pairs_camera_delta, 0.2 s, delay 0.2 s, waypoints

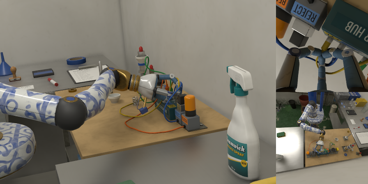R 148 2 1556, 98 20 3, 3 -26 96, 0, tips 0 -10 133, 3 7 131, -7 3 131. Base. Camera 535, -9 -96 -28

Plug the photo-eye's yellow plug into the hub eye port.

position x=+2 y=+1 z=+1 rotation rx=+0.0 ry=+0.1 rz=+0.4 grip=+12 thumb thumb_x=+0 thumb_y=+19 thumb_z=-15 index index_x=-18 index_y=-15 index_z=-22 middle middle_x=+21 middle_y=-12 middle_z=-21 | base forward=+0 left=+0 turn_left=+0.0
